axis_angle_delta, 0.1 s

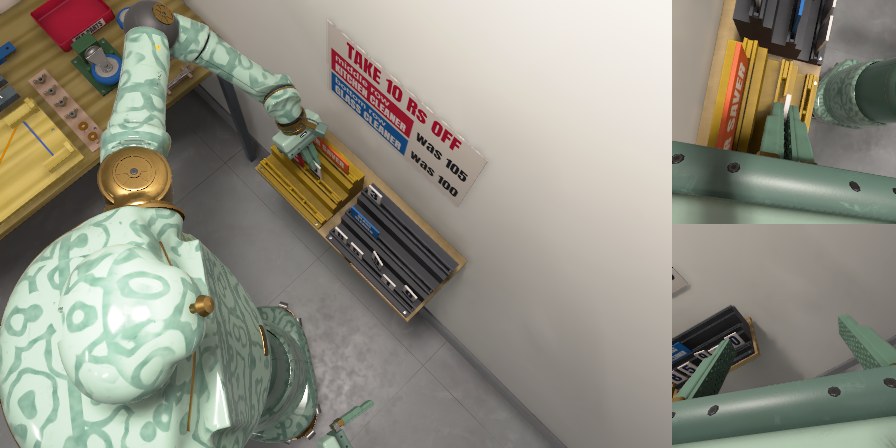R 326 -219 220, 90 32 -29, 28 -94 -18, 110. L 326 401 173, 24 -41 -88, -86 -51 0, 4. Base. Camera 250 -129 1373, 7 29 -95, 97 -23 0

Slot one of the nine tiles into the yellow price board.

right position: 0.0 0.0 0.0
left position: -0.7 1.3 -2.3; gripper: 0.0
base: 0.0 0.0 0.0
